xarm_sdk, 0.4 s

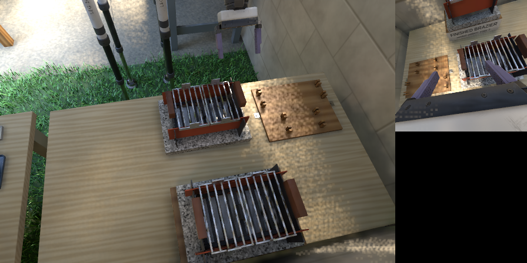R 621 359 269, 70 1 -71, 1 -100 -1, 110. Base. Camera 1128 110 824, -42 11 -90, 19 98 3
arm.set_servo_cartesian([621.1, 358.6, 269.1, -179.5, -44.8, 0.2])
arm.set_gripper_position(850)
base.move(0.0, 0.0, 0.0)

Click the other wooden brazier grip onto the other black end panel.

arm.set_servo_cartesian([583.8, 358.0, 290.7, -180.2, -44.7, 0.7])
base.move(0.0, 0.1, 0.0)
